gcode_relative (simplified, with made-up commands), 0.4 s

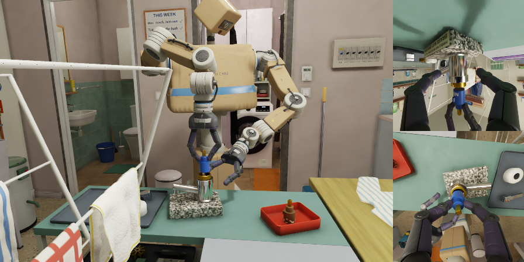R 484 -152 182, 0 -1 -100, -31 -95 1, 17, tips 0 -17 146, 0 17 147. L 447 -101 87, 54 -72 -43, 80 60 -1, 70, tips 0 43 146, 0 -43 147. Base. Camera 1307 -333 448, -96 19 -21, 20 98 -3

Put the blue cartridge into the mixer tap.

T1 G91 G1 X1.0 Y-0.7 Z-2.6 A-1.5 B-0.3 C-3.5 S2.5
T2 G91 G1 X0.0 Y0.0 Z0.0 A0.0 B0.0 C0.0 S70.1
